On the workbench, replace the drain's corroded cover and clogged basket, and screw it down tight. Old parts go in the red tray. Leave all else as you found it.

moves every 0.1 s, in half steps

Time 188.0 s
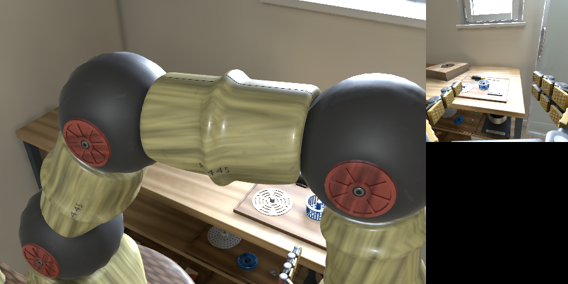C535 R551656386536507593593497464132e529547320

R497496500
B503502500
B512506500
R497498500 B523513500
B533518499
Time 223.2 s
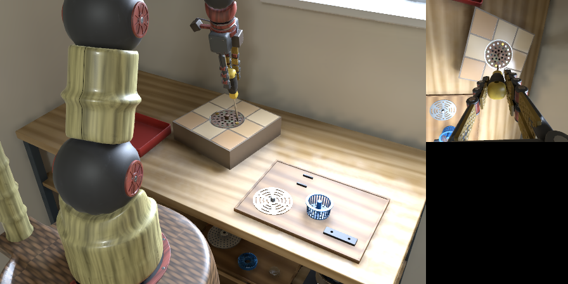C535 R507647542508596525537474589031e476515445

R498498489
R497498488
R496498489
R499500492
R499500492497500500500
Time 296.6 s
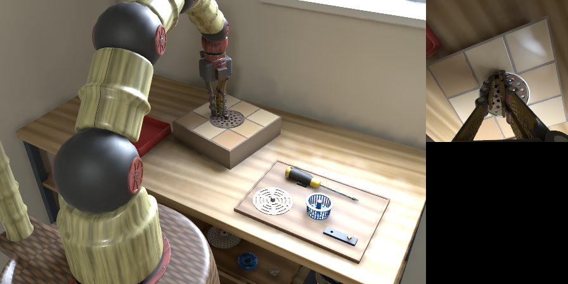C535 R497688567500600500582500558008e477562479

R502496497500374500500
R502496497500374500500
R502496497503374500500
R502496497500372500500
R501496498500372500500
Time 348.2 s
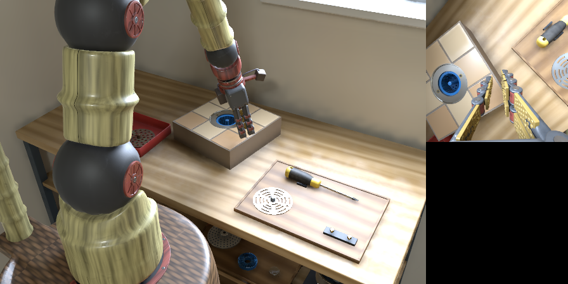C535 R518678521520596519523514404018e480530448

R546500370491562528500
R548498371491562526500
R548502371491560523500
R546508370490558520500
R542520382488550516500
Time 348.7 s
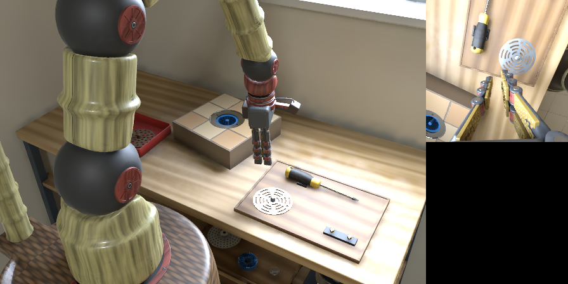C535 R529679489506600506470508405018e491524437

R534538403489540512500
R524550433491528508500
R513554462494520505500
R507540483496512502500
R500520493
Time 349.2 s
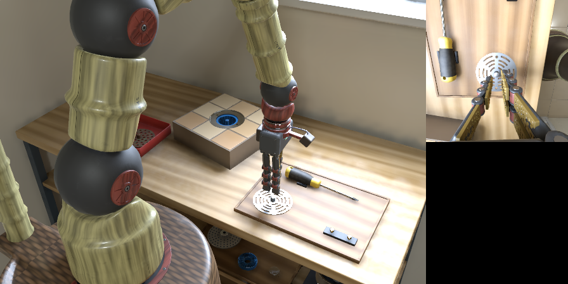C535 R533690477500600500452500412018e500530437

hold
hold
hold
R501514498500500500506
R503532502
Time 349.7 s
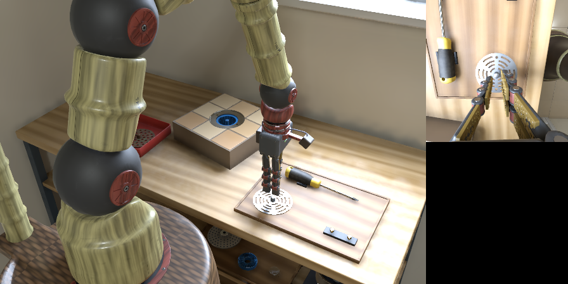C535 R533692477501600500451500413018e501531437

R502540501
R502534501
R501524498
R500516497
R498508496
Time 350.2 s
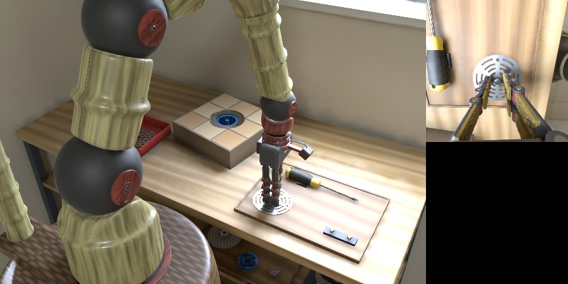C535 R534700478500600499451500413024e504537441

hold
hold
hold
R501496498500500500484
hold
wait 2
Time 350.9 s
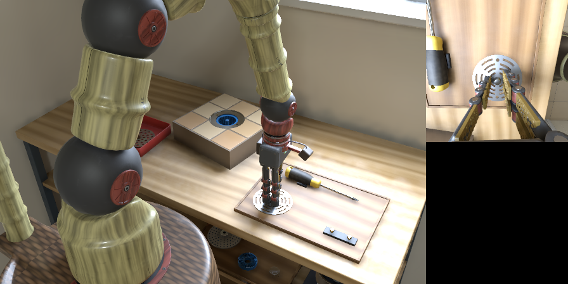C535 R534701478500600500451500413024e504538441

hold
hold
hold
hold
hold
